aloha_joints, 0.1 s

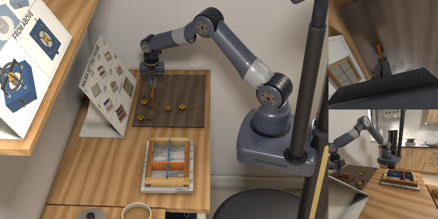R joints 14 58 58 -1 64 61, 625 -143 895, 0 -1 -100, -96 -27 0, 3. Torso joints 521. Base. Camera -83 1519 2138, 29 -74 -61, -94 -34 -4
[0.243, 1.012, 1.015, -0.015, 1.111, 1.064, 0.03, 0.521, 0.000, 0.000, 0.000]

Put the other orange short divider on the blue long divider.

[0.242, 0.995, 1.010, -0.015, 1.134, 1.064, 0.00, 0.521, 0.000, 0.000, 0.000]
